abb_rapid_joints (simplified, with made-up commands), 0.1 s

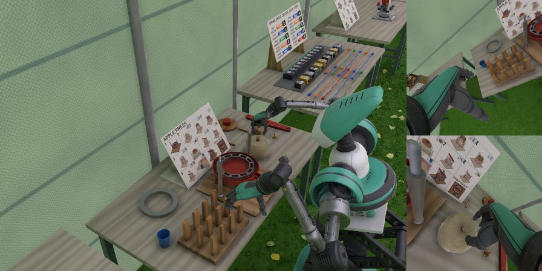R joints 86 69 -60 114 59 -79 51, 577 -290 142, 0 0 -100, 99 -15 0, 28, tips 15 17 124, 16 76 125, 6 44 74, -10 40 66, -22 39 59. L joints -52 78 126 106 99 -109 7, 339 490 379, 0 0 -100, -100 0 0, 96, tips 15 12 123, 21 -106 124, 4 -106 125, -13 -107 122, -28 -104 102. Torso joints 127. Base. Camera 22 1350 1309, 40 -72 -57, -89 -46 -4
T_ROB_R: MoveAbsJ [86.2,69.2,-60.0,114.1,59.2,-78.9,50.7], v10, fine, tool0;
T_ROB_R: g_MoveTo 27.7;
T_ROB_R: Set_thumb [14.9,17.2,124.2];
T_ROB_R: Set_index [15.5,76.3,125.1];
T_ROB_R: Set_middle [6.3,43.5,74.4];
T_ROB_R: Set_ring [-10.0,40.0,66.1];
T_ROB_R: Set_little [-21.6,38.8,59.1];
T_ROB_L: MoveAbsJ [-52.1,78.3,125.9,105.8,99.0,-108.6,6.6], v10, fine, tool0;
T_ROB_L: g_MoveTo 96.0;
T_ROB_L: Set_thumb [15.0,12.0,123.1];
T_ROB_L: Set_index [21.1,-105.7,124.2];
T_ROB_L: Set_middle [4.0,-106.2,125.3];
T_ROB_L: Set_ring [-12.6,-106.9,121.5];
T_ROB_L: Set_little [-28.1,-104.4,102.2];
Set_torso [126.9];
Set_base [0.0,0.0,0.0];

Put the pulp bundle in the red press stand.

T_ROB_R: MoveAbsJ [86.1,69.2,-60.0,114.1,59.0,-78.8,50.8], v10, fine, tool0;
T_ROB_R: g_MoveTo 29.2;
T_ROB_R: Set_thumb [14.8,16.1,124.2];
T_ROB_R: Set_index [15.5,77.2,125.0];
T_ROB_R: Set_middle [6.3,43.5,73.7];
T_ROB_R: Set_ring [-10.1,40.4,65.5];
T_ROB_R: Set_little [-21.2,39.2,58.9];
